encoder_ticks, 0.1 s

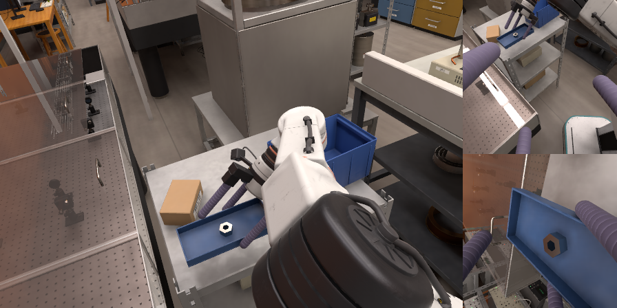R joints 130 -7 -65 100 133 -121 125, 608 -454 113, 54 53 -65, 37 -85 -38, 105. L joints 137 59 91 110 132 74 -34, 424 52 402, 8 -86 -51, -98 -17 14, 116. Torso joints 726. Camera 358 -75 642, 38 -69 -62, -91 -39 -13
3531,1972,1305,3184,3561,676,3468,105,3603,2717,3088,3294,3545,2895,1656,116,726

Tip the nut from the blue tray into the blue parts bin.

3536,1974,1305,3181,3560,675,3473,92,3602,2717,3088,3295,3545,2894,1656,116,726
